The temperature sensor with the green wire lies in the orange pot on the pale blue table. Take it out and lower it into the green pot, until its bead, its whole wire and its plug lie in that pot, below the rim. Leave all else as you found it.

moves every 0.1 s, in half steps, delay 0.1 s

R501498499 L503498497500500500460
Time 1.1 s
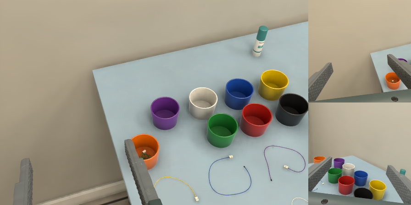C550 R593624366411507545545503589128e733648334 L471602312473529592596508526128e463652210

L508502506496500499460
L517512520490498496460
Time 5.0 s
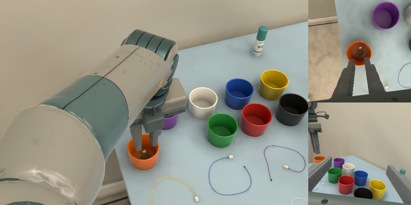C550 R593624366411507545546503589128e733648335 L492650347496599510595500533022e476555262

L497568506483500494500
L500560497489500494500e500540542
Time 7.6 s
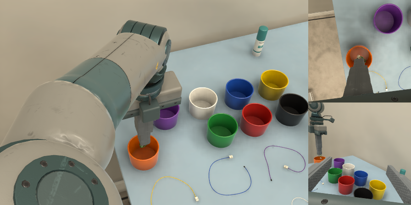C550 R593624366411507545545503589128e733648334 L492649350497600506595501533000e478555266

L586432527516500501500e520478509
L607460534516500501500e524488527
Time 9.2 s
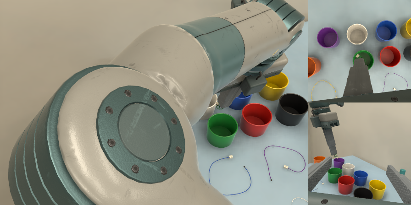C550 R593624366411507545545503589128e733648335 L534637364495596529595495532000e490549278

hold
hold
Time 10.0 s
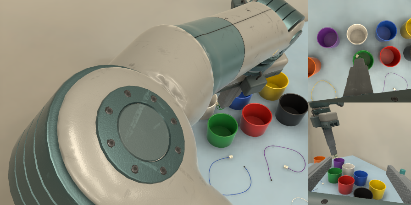C550 R593624366411507545545503589128e733648335 L534637364495596529594495532000e489550278

L511562503496500499500e498538535
L507574499496502499500e500538534
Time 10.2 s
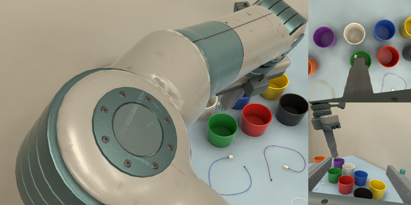C550 R593624366411507545545503589128e733648334 L536640365495596528594495533000e489553281

L503576497496502499500e501536533
L500574497496500499500e501538533
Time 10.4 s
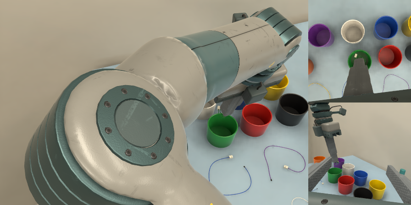C550 R593624366411507545545503589128e733648334 L537647365496596526595496532000e489556284

L500572497493500499500
L500566497490500499500
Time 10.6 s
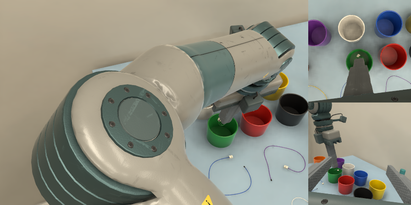C550 R593624366411507545545503589128e733648334 L537654365496597525595496532000e489559286

L500558497489500497500e503542531
L500540497490500499500e500538525
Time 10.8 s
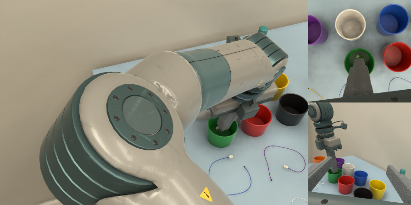C550 R593624366411507545545503589128e733648334 L537661365496598522595496532000e489562289

L500526497e499532518
L501510499497500500500
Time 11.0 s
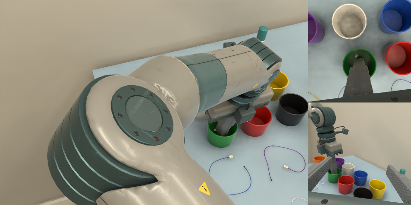C550 R593624366411507545545503589128e733648334 L537665365497598518595497532000e489566291

hold
hold
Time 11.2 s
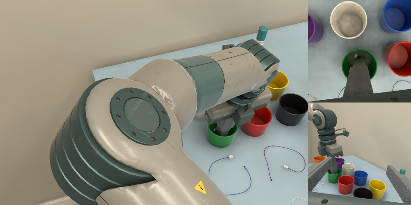C550 R593624366411507545545503589128e733648334 L537667365497598517595497532000e489567292

hold
hold
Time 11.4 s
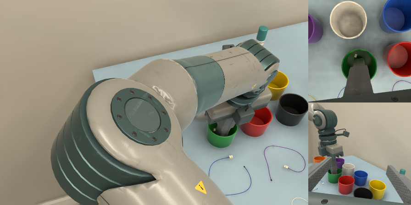C550 R593624366411507545545503589128e733648335 L537667365497599517595497532000e489568292

L499498499500500500516
hold
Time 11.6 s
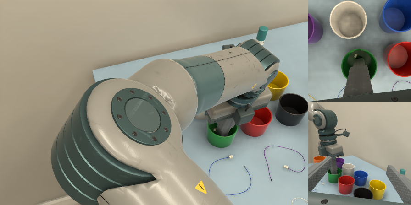C550 R593624366411507545545503589128e733648335 L537667365497599517595497532000e489568292

hold
hold
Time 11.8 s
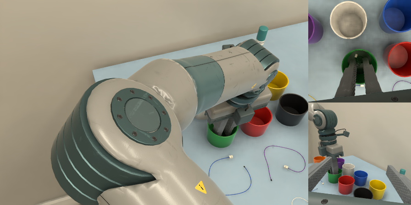C550 R593624366411507545545503589128e733648335 L537667365497599517595497532016e489568292

L500492497503500500500
L500474497507500501500
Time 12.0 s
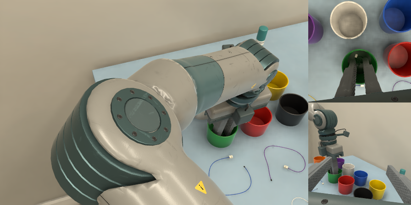C550 R593624366411507545545503589128e733648335 L537667365497599517595497532016e489568292

L500450497513500501500
L500422497523500503500
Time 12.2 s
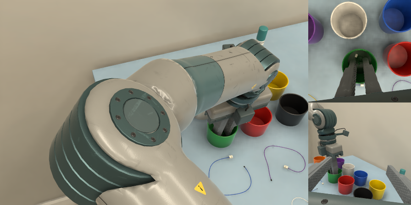C550 R593624366411507545545503589128e733648335 L537666365497598518595497532016e489567292

L501408496531500506500e485454448
L501404493538500507500e482454439
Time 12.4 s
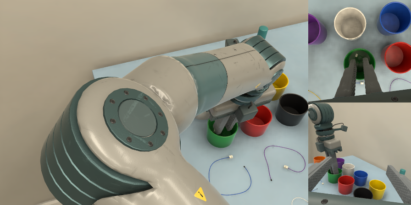C550 R593624366411507545545503589128e733648335 L537660365496597524595496532016e488563288

L503408489542500509540e480460438
L501410484544500507540e479466436
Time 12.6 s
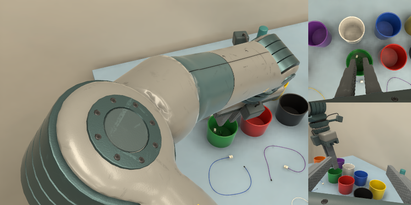C550 R593624366411507545545503589128e733648334 L537651364494593535595494532016e486558282

L504412479544500507540e479472439
L506414475544500507515e478480443
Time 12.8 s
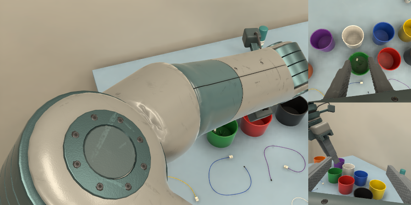C550 R593624366411507545545503589128e733648335 L537643363492587548595492531055e484555276

L506420472542500509500
L506434475537500506500
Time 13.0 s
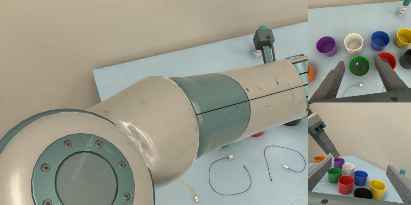C550 R593624366411507545545503589128e733648334 L537635361490580559595490529070e482552271

L504452479527500504500
L501474487
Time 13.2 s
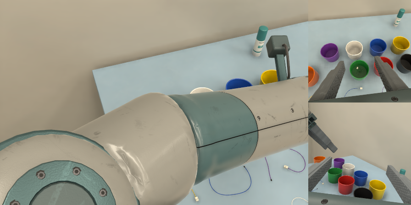C550 R593624366411507545545503589128e733648334 L538629359488572569595488528070e480552266

L500488494
hold
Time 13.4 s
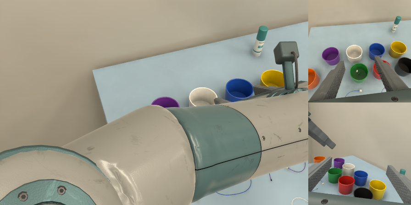C550 R593624366411507545545503589128e733648334 L538626357488567573595487527070e479552264

L501498499
hold
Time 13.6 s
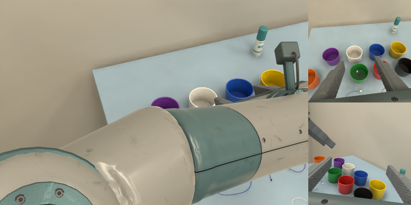C550 R593624366411507545545503589128e733648334 L538625357488567573595488527070e479551264

hold
hold
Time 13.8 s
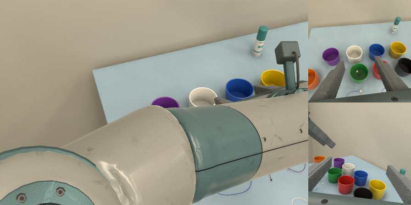C550 R593624366411507545545503589128e733648334 L538625357488567573595488527070e479551264

hold
hold
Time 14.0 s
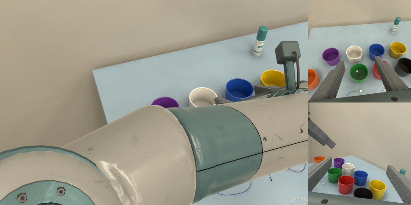C550 R593624366411507545545503589128e733648334 L538625357488567573595488527070e479551264

hold
hold
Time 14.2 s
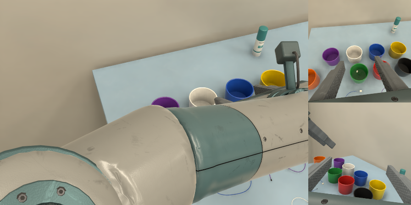C550 R593624366411507545545503589128e733648334 L538625357488567573595488527070e479551264

done
